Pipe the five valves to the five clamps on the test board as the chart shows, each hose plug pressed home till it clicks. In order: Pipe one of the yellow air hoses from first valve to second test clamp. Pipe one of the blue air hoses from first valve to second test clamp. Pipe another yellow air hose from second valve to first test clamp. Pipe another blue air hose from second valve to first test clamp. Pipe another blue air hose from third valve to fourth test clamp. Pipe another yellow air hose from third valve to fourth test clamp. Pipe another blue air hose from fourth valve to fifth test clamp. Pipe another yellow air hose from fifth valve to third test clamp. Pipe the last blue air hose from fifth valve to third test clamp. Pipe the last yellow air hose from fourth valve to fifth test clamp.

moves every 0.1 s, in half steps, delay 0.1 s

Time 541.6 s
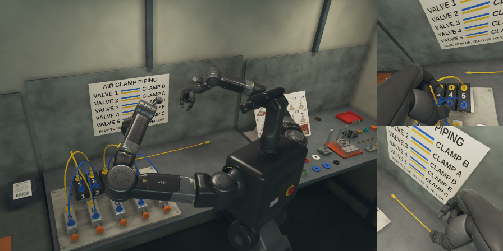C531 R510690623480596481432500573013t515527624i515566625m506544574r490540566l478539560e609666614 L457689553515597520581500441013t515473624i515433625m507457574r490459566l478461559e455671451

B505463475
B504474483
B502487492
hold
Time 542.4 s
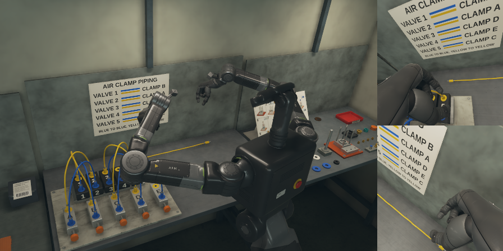C531 R527689637479596483437500578013t515527624i515566625m506544574r490540566l478539560e630666624 L470689570517597520577500436013t515473624i515433625m507457574r490459566l478461559e464671473

hold
hold
hold
R503504500505502494500 L493504505496502504500
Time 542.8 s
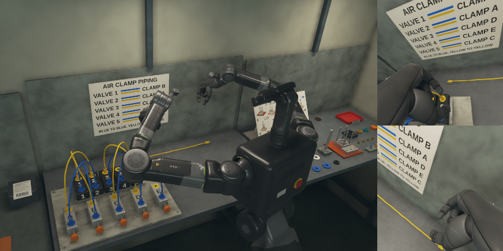C531 R528689638479596483437500578013t515527624i515566625m506544574r490540566l478539560e630666624 L471689572516597519577500436013t515473624i515433625m507457574r490459566l478461559e464671474

R505512507508502488500 L487514515489506512500
R506522514513504479500 L480524528483508519500
R508530518517504475500 L475530537480510525500
R509532516520504472500 L472532540479512527500
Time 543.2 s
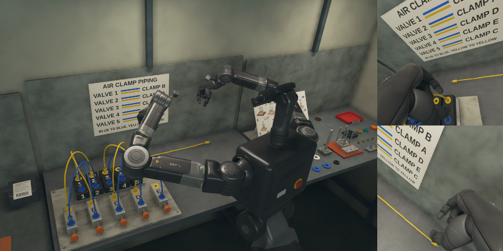C531 R529693640489599490439502579013t515527624i515566625m506544574r490540566l478539560e628665624 L467693575507599510574502433013t515473624i515433625m507457574r490459566l478461559e464671479

R511532515520506472500 L472534537477512528500
R509530514521506473500 L472534537477512528500
R508532515521504473500 L472534537477512528500
R509532516520504472500 L471534536479512527500
